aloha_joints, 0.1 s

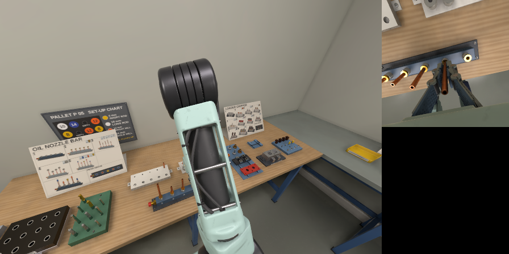R joints -11 26 -24 129 23 29 -32, 393 -69 95, 0 0 -100, 0 -100 0, 9. Torso joints 404. Base. Camera 2 102 740, 77 -31 -55, -37 -93 0
[-0.187, 0.462, -0.424, 2.247, 0.399, 0.499, -0.553, 0.06, 0.404, 0.000, 0.000, 0.000]

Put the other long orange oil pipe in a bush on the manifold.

[-0.184, 0.466, -0.420, 2.247, 0.402, 0.495, -0.557, 0.19, 0.404, 0.000, 0.000, 0.000]
